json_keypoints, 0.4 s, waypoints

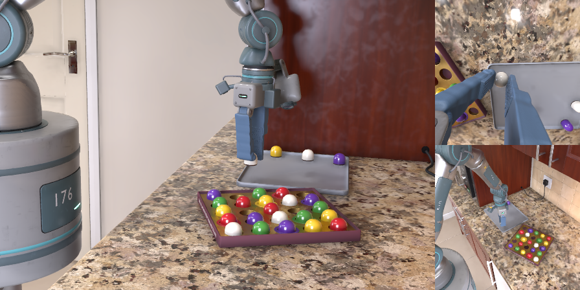R 477 207 58, -1 -1 -100, 25 97 -1, 24. Camera 727 -976 361, -26 94 -23, 96 27 2
{"arm": {"points": [477.6, 207.9, 178.3, 471.4, 185.6, 58.5, 482.4, 228.6, 58.1]}}

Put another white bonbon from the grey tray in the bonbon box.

{"arm": {"points": [487.4, 138.7, 197.4, 491.4, 117.2, 77.3, 481.3, 160.2, 77.4]}}
